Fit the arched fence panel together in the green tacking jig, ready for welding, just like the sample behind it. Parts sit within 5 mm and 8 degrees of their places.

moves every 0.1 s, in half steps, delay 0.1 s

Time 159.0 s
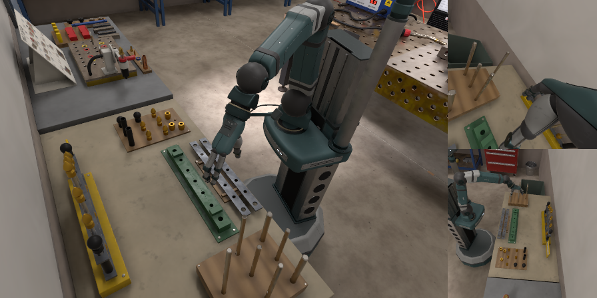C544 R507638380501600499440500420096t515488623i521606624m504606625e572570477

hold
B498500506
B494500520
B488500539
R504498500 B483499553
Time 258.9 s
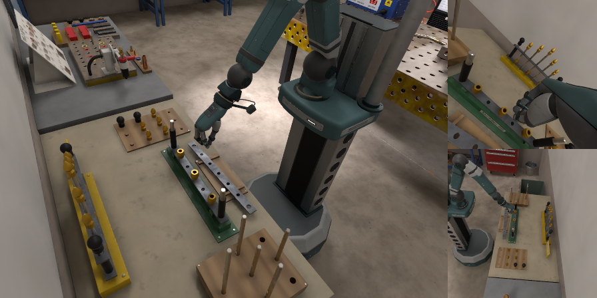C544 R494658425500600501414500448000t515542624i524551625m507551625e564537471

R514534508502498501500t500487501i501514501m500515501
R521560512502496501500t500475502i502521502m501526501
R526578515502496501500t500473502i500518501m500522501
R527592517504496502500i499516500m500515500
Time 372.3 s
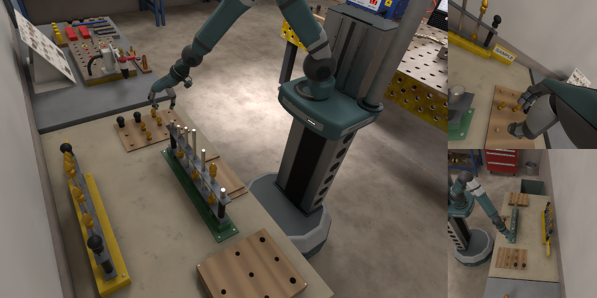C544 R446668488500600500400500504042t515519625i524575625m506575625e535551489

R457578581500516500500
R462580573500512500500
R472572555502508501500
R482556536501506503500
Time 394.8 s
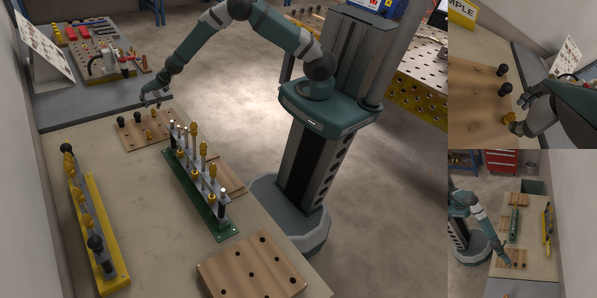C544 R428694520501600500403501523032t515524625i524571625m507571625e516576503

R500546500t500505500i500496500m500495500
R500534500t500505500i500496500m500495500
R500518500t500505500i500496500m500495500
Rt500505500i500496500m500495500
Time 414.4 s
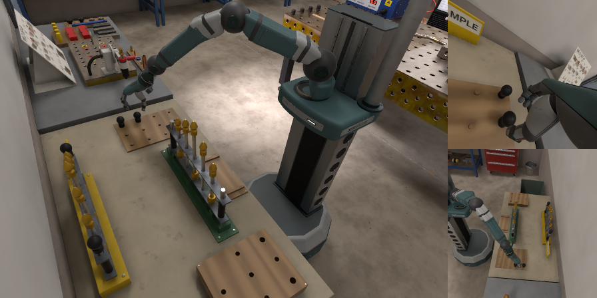C544 R412687510500600500401500515052t515513624i524580625m507580625e512584498

R502526501
R500544500t500505500i500495500
R500554500t500504500i500495500m500495500
R500548500t500504500i500495500
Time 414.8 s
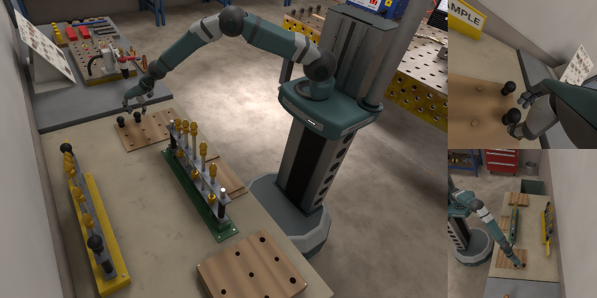C544 R412696510500600500401500515041t515518624i524575625m506575625e510589499

R502534501t500504500i500495500m500496500
R502518501t500504500i500495500m500496500
Rt500504500i500495500m500496500
Rt499504500i500495500m500496500
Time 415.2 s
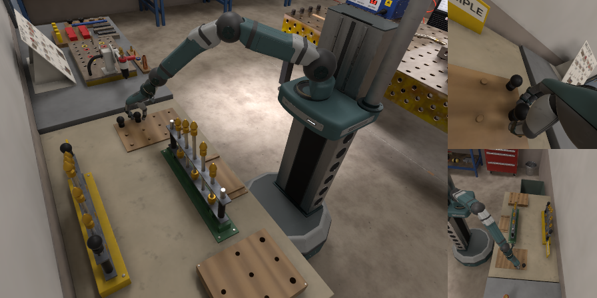C544 R412700510500600500401500515031t516523624i524568625m506570625e509592499

Rt499504500i500495500m500496500
Rt500504500i500495500m500496500
Rt500504500i500495500m500496500
Rt500504500i500500499m500496500
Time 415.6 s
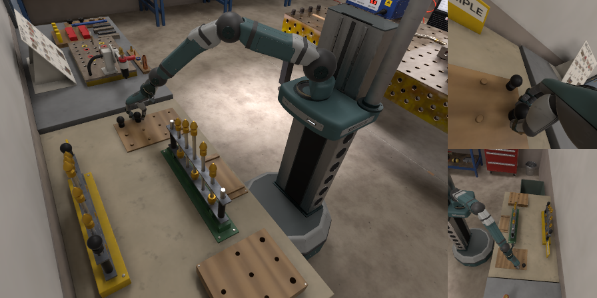C544 R412700510500600500401500515022t515527624i524563626m506565625e509592499

Rt500505500i500501500m500496500
Rt500499500m500495500
Rt500501500m500500499
Rt500506498i500498499m500499499
Rt501509498i499497499m500499499
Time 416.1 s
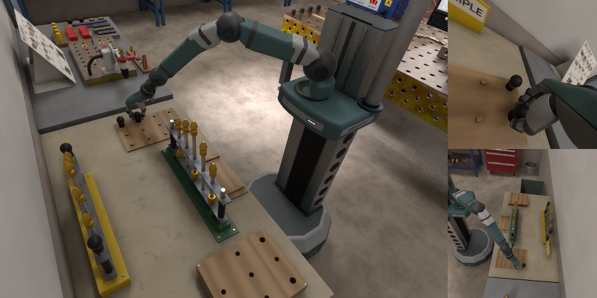C544 R412700510500600500401500515020t515528625i524564625m506562625e509592499

Rt500505499i500498499m500499500
R500498500m500498500
R501478498503498504500t500504499i500498500m500497499
R504454493505494507500t500505499
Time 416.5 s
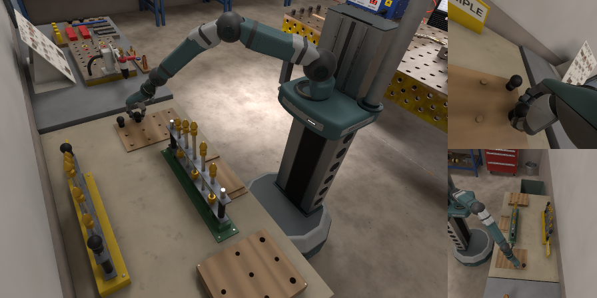C544 R412699510499600501401499515018t515530624i524563625m507562625e510591499

R514430478505492507500t500506499
R527420463503492504500i499497499
R541426443501490503500m500497499
R550440427500488500500t501507498i499496499m500496498
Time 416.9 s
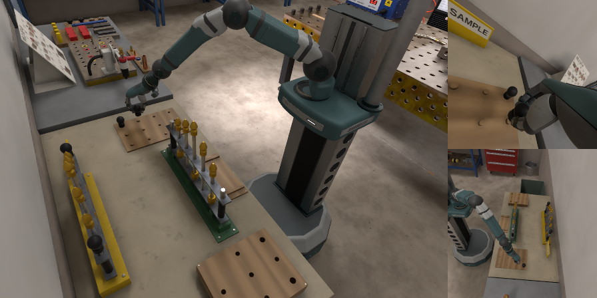C544 R417684503495600503401494508017t515531624i524563625m507562625e516575495

R554450415499488497500
R552454410499486497500
R550456406500484500500
R547458403500484500500
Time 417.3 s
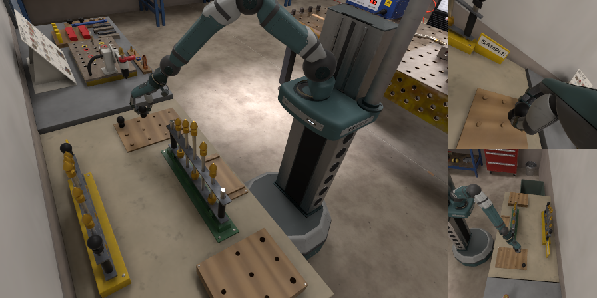C544 R428674485494600503400494498017t515531624i524563625m507562625e524562487

R543460401499482497500
R540460399499482497500
R536462397498482499500
R535462396500480500500
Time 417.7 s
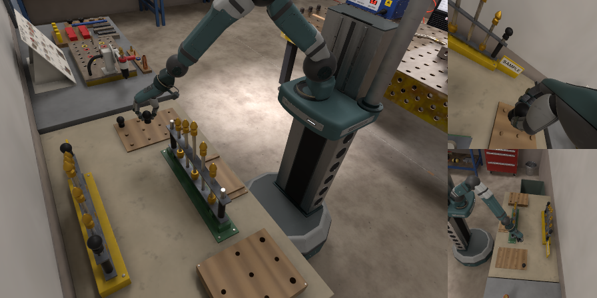C544 R437666465494600502401495485017t515531624i524563625m507562625e532555479

R531462394500480500500
R529464393499480497500
R530466391499480497500
R530464391500480500500
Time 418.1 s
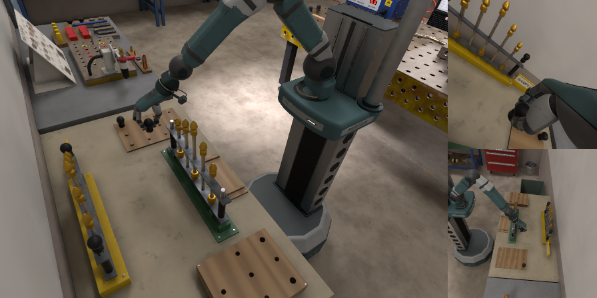C544 R443658443495600501405495470017t515531624i524563625m507562625e537551472

R534464393500480500500
R536464394500480500500
R541464397498480499500
R548466401498482499500
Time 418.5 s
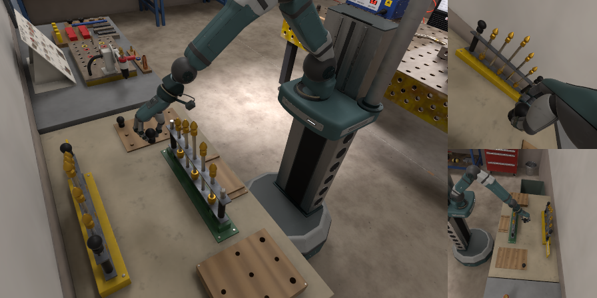C544 R451650419495600500411495455017t515531624i524563625m507562625e543548466

R556466407498482499500
R564466412500480500500
R576466421500480500500
R585468428500480500500
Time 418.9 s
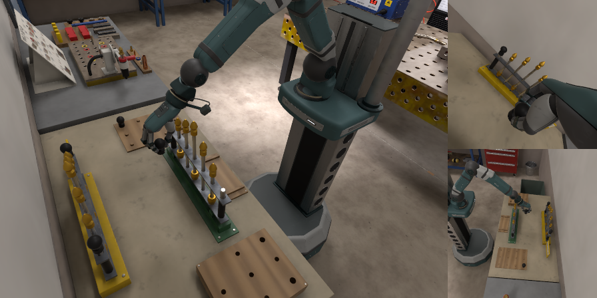C544 R463644403494600500417495444017t515531624i524563625m507562625e551545462

R592472437500482500500
R597474444498482499500
R601476450500482500500t499506498i500497499m499496498
R605480455500480500500
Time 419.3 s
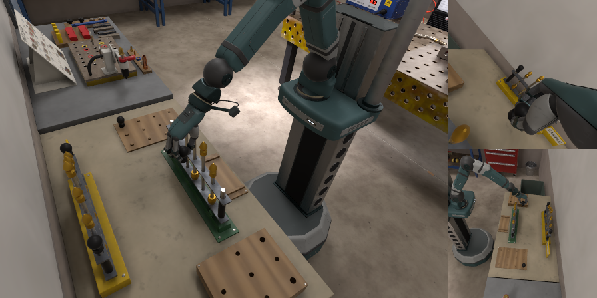C544 R485638390494600498427495432017t515531624i524563625m506562625e561540462

R605488455501480498500
R599498454501480498500
R581524458500482500500
R560548467500488500500
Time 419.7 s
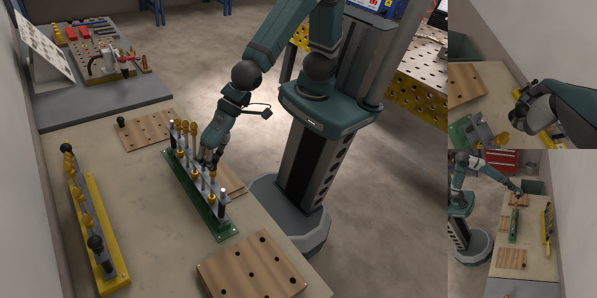C544 R502639383494600498436495423016t514531624i524562625m506562625e568537462

R534560480499494497500
R515554490
R505532498500500500500
hold
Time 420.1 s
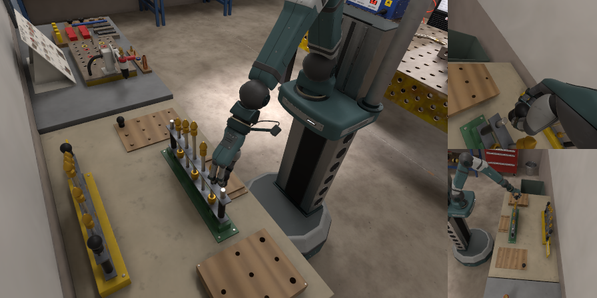C544 R506650380495600498438495421016t514531624i524563625m506562625e566540457

hold
R501498498500500500500t501507499
hold
R500502500
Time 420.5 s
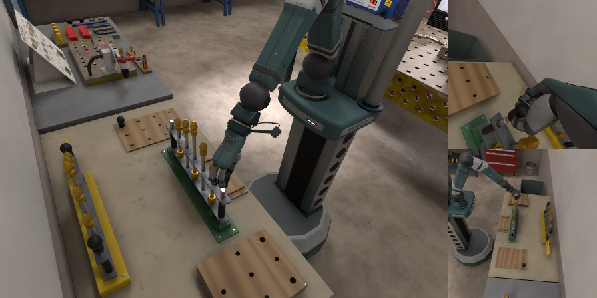C544 R506650380495600498439495421016t514531624i524563625m506562625e566540457

R501508503
R502514501497500501500
R502518501
R502516501
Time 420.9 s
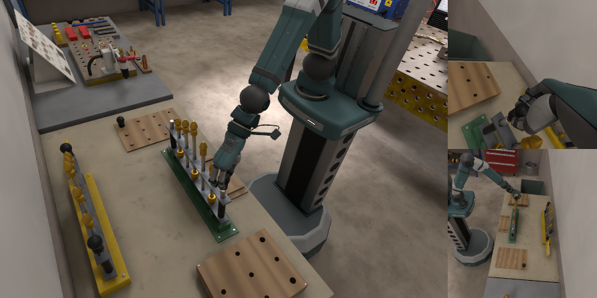C544 R507653380495600497439494421016t515531624i524563625m506562625e565541456

R502512501499500502500
R500512500
R500514500
R500514500
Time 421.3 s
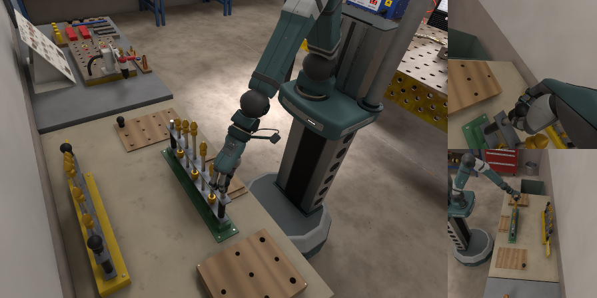C544 R507656380494600496439493421016t515531624i524563625m506562625e563542454

R500512500
R500512500
R500512500
R500508500
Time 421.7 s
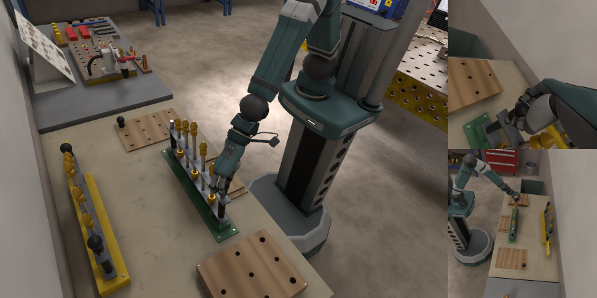C544 R507659380494600496439493421016t515531624i524563625m506562625e562543453

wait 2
Rt501505499m500497499
R500500500t500502500i500499500m500499500
Rt500499500i500501500m500501500
Rt500497500i500503500m500504500
Rt500495500i500506500m500505500
